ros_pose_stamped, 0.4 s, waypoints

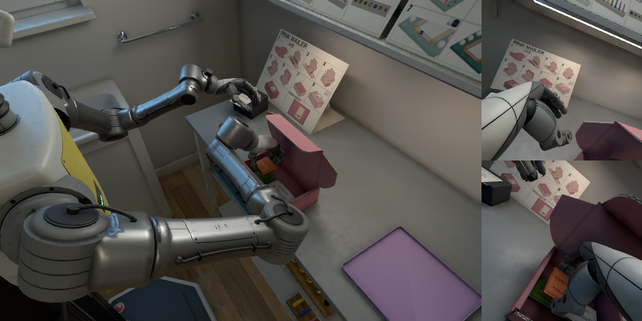R 618 68 879, 2 -1 -100, 100 -1 2, 53, tips 12 13 134, 25 82 136, 7 83 135, -11 83 131. L 678 230 1003, 30 -76 -58, -93 -36 0, 33, tips 15 -26 134, 25 -75 135, 7 -75 136, -11 -75 131. Base. Camera 212 -545 1637, 32 63 -71, 86 -51 -7
right_pose: {position: {x: 0.6181, y: 0.0684, z: 0.8789}, orientation: {x: 0.711, y: 0.703, z: 0.002, w: 0.009}}
right_gripper: {position: 0.0532}
right_thumb: {thumb_x: 0.0124, thumb_y: 0.0129, thumb_z: 0.1339}
right_index: {index_x: 0.0247, index_y: 0.0820, index_z: 0.1355}
right_middle: {middle_x: 0.0065, middle_y: 0.0826, middle_z: 0.1354}
right_ring: {ring_x: -0.0112, ring_y: 0.0831, ring_z: 0.1311}
left_pose: {position: {x: 0.6781, y: 0.2303, z: 1.0029}, orientation: {x: 0.732, y: -0.503, z: 0.380, w: 0.259}}
left_gripper: {position: 0.0325}
left_thumb: {thumb_x: 0.0146, thumb_y: -0.0262, thumb_z: 0.1338}
left_index: {index_x: 0.0247, index_y: -0.0747, index_z: 0.1353}
left_middle: {middle_x: 0.0068, middle_y: -0.0751, middle_z: 0.1355}
left_ring: {ring_x: -0.0110, ring_y: -0.0754, ring_z: 0.1311}
base: {forward: 0.0000, left: 0.0000, turn_left: 0.000}

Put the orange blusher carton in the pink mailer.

right_pose: {position: {x: 0.6180, y: 0.0681, z: 0.8296}, orientation: {x: 0.711, y: 0.703, z: 0.007, w: 0.008}}
right_gripper: {position: 0.0384}
right_thumb: {thumb_x: 0.0119, thumb_y: 0.0174, thumb_z: 0.1334}
right_index: {index_x: 0.0247, index_y: 0.0795, index_z: 0.1350}
right_middle: {middle_x: 0.0065, middle_y: 0.0811, middle_z: 0.1349}
right_ring: {ring_x: -0.0112, ring_y: 0.0812, ring_z: 0.1309}
left_pose: {position: {x: 0.6780, y: 0.2292, z: 1.0030}, orientation: {x: 0.732, y: -0.503, z: 0.380, w: 0.259}}
left_gripper: {position: 0.0327}
left_thumb: {thumb_x: 0.0144, thumb_y: -0.0257, thumb_z: 0.1342}
left_index: {index_x: 0.0245, index_y: -0.0743, index_z: 0.1353}
left_middle: {middle_x: 0.0068, middle_y: -0.0744, middle_z: 0.1354}
left_ring: {ring_x: -0.0110, ring_y: -0.0747, ring_z: 0.1311}
base: {forward: 0.0001, left: 0.0001, turn_left: 0.000}
